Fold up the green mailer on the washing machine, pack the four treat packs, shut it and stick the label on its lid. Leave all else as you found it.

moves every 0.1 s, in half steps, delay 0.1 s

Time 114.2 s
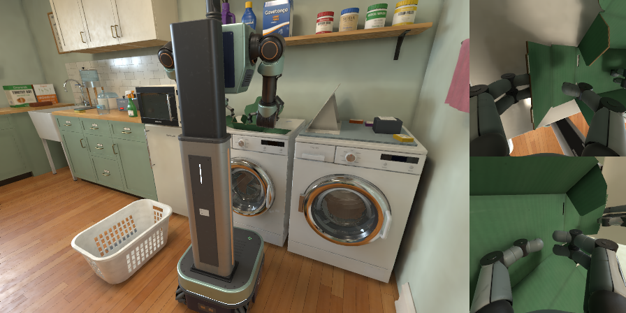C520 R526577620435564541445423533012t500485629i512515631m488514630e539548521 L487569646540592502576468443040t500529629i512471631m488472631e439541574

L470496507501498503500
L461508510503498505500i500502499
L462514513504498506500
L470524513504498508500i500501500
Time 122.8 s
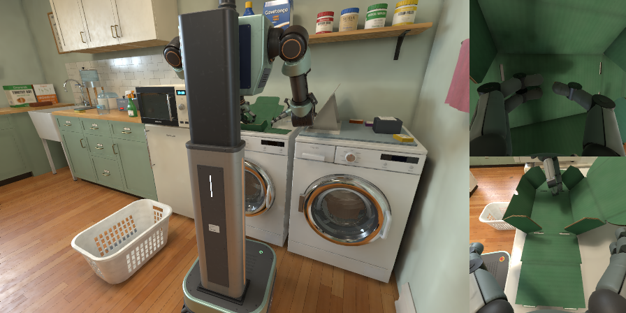C520 R563567596426553541547497588126t500398626i512600630m488600630e576542498 L525577625539591515577476442012t500515630i512486630m488486630e470536545

R474552540505492510500 L503522499
R465540537505492510500 L502518501
R465526528506494508500 L501520498
R470516522504494508500
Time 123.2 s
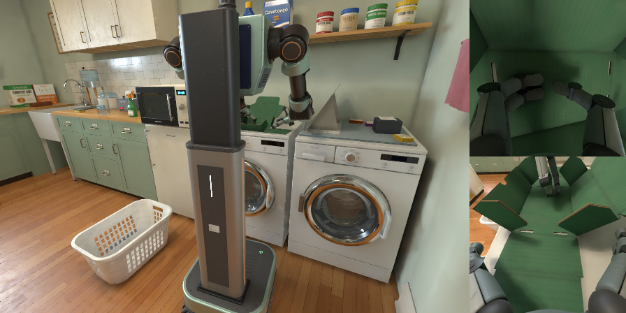C520 R559578603420546539542497591126t500398626i512600630m488603628e575536509 L525582625539591515578476442011t500515630i512486630m488487629e470537544

R475508517502496507500 L501518496m500497503
R477504507503500505500 Lm500496504
R478500497502504501500i500502498
R480500491501506498500i500503498 Lm500495505
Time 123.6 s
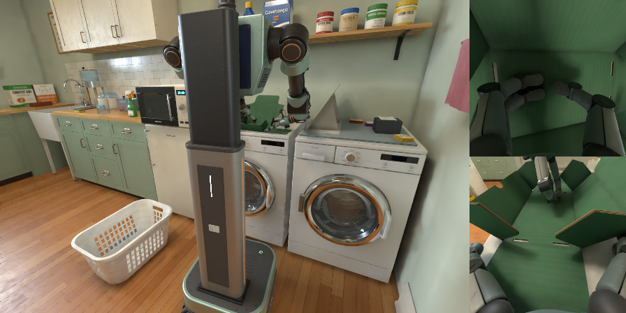C520 R553580607417540538540497592126t500398626i512601630m488603628e574532514 L525582625538591516578478442011t500515630i512486630m488488628e470537544

R480500491500508500500 Lm500494505
R477500494497512501500 Lm500494506
R477498499498516499500t500504504i500499501m500495503
R485496499500512500500t500512510i500497502m500486508 Lm500493506
